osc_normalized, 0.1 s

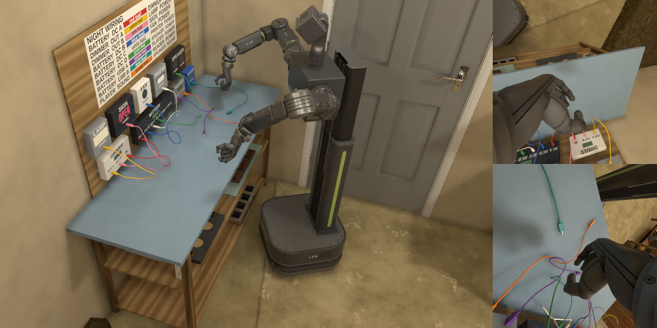R 420 -422 921, 76 6 -65, -58 52 -63, 10, tips 15 23 91, 14 55 92, 5 36 63, -8 34 56, -18 33 50. L 526 246 993, 98 8 -19, 19 1 98, 12, tips 14 -22 91, 14 -57 91, 5 -36 62, -8 -34 56, -18 -33 50. Base. Camera 714 1647 2120, -17 -75 -64, -98 20 3

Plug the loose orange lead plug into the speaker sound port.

[-0.050, 0.067, 0.006, 0.062, 0.118, -0.141, 0.76, 0.000, 0.000, 0.000, 0.000, 0.000, 0.000, 0.000, 0.000, 0.000, 0.000, 0.000, 0.000, 0.000, 0.000, 0.000, 0.000, 0.000, 0.000, 0.000, 0.000, 0.000, 0.71, 0.000, 0.000, 0.000, 0.000, 0.000, 0.000, 0.000, 0.000, 0.000, 0.000, 0.000, 0.000, 0.000, 0.000, 0.000, 0.000, 0.000, 0.000]
